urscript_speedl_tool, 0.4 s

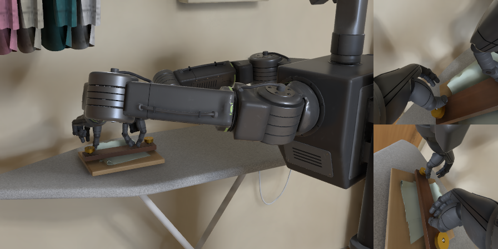R -149 479 1238, -1 100 0, -95 0 31, 6, tips 12 30 103, 20 48 104, 5 48 104, -8 36 49, -18 35 44. L -273 469 1212, -12 98 15, 62 19 -76, 33, tips 18 -20 104, 20 -65 105, 5 -66 105, -8 -34 55, -18 -32 50. Base. Camera 1405, 0 32 95, 100 0 0

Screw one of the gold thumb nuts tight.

speedl(in_tool([0.000, 0.000, 0.000, 0.00, 0.00, 0.00]), a=5) # right
rq_move(255) # right
set_thumb([0.000, 0.000, 0.000]) # right
set_index([0.000, 0.000, 0.000]) # right
set_middle([0.000, 0.000, 0.000]) # right
set_ring([0.000, 0.000, 0.000]) # right
set_little([0.000, 0.000, 0.000]) # right
speedl(in_tool([-0.048, 0.020, -0.003, 0.01, -0.10, -0.54]), a=5) # left
rq_move(119) # left
set_thumb([-0.008, 0.014, 0.000]) # left
set_index([0.000, 0.000, 0.000]) # left
set_middle([0.000, 0.000, 0.000]) # left
set_ring([0.000, 0.000, 0.000]) # left
set_little([0.000, 0.000, 0.000]) # left
set_base([0.000, 0.000, 0.000])
